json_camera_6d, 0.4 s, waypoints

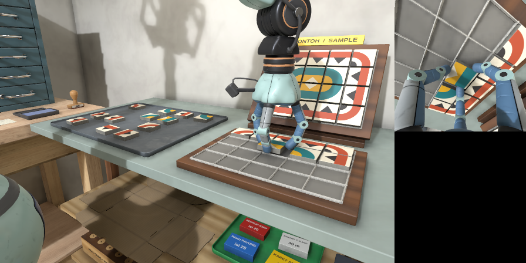R 164 24 534, 2 95 31, 59 -27 77, 50, tips 0 -29 145, 31 18 146, -30 17 146. Base. Camera 229, -1 -95 -31
{"arm": {"position": [0.164, 0.024, 0.534], "rotation": [-0.810, -0.168, 0.562, 0.587, -0.266, 0.765], "gripper": 0.050, "thumb": [0.000, -0.029, 0.145], "index": [0.031, 0.018, 0.146], "middle": [-0.030, 0.017, 0.146]}, "base": [0.000, 0.000, 0.000]}

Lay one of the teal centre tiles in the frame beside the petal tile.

{"arm": {"position": [0.160, 0.018, 0.526], "rotation": [-0.802, -0.095, 0.590, 0.594, -0.224, 0.772], "gripper": 0.060, "thumb": [0.000, -0.036, 0.146], "index": [0.034, 0.020, 0.146], "middle": [-0.035, 0.020, 0.147]}, "base": [0.000, 0.000, 0.000]}
